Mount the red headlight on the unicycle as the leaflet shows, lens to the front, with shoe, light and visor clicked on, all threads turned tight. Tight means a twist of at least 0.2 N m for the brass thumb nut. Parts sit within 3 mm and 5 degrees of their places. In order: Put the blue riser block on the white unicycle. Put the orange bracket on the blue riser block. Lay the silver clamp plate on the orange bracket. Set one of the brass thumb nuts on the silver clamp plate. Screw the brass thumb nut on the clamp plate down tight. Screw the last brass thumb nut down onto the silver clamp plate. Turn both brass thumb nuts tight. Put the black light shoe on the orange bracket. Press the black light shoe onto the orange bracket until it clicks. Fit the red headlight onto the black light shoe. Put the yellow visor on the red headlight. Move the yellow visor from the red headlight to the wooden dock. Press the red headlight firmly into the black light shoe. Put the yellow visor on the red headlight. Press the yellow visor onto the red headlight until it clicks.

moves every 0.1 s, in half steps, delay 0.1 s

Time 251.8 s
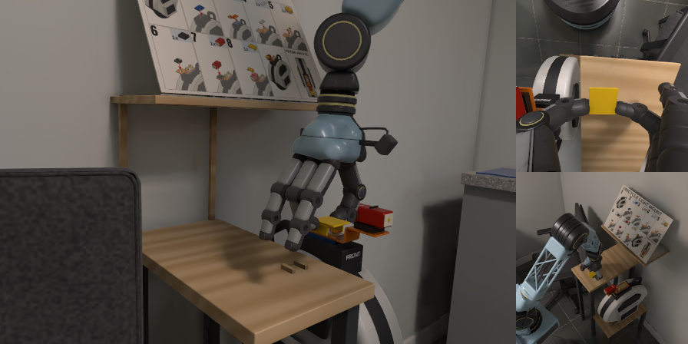C509 R527548398496600496425494435035t500471658i530601674m500529659r470595676e597386386

R534478532502504500500
R549470545502504502500
R553470552500504502500
R557476554500504500500
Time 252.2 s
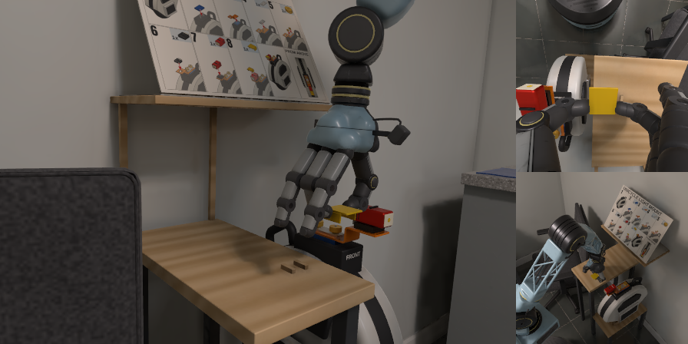C509 R534544404495600497423494436035t500471658i530600674m500529659r470595676e603383385

R559482552500504500500
R559492550
R557498548
R557504548
